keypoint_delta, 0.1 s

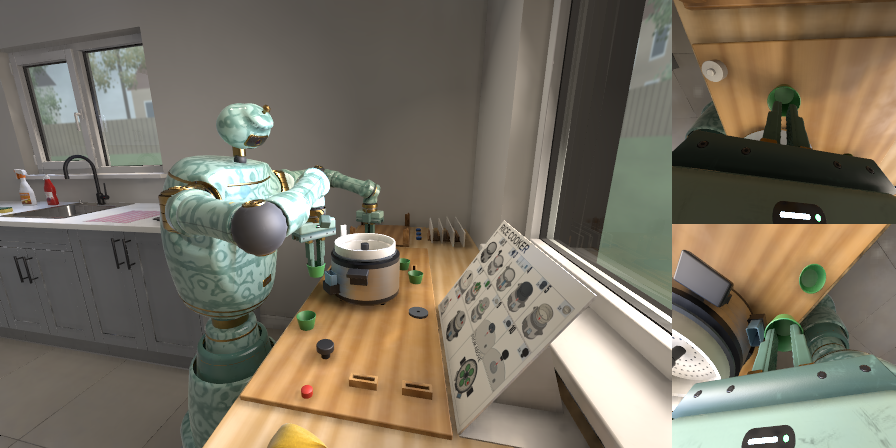R -64 298 773, 1 100 0, -80 1 -60, 19. L 138 382 1278, 0 100 0, 87 0 -49, 9. Base. Camera 457, -1 24 97, 100 3 0

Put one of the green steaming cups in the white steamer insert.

R515442517500501507500501493 L500500500504500498496500503 B500500500
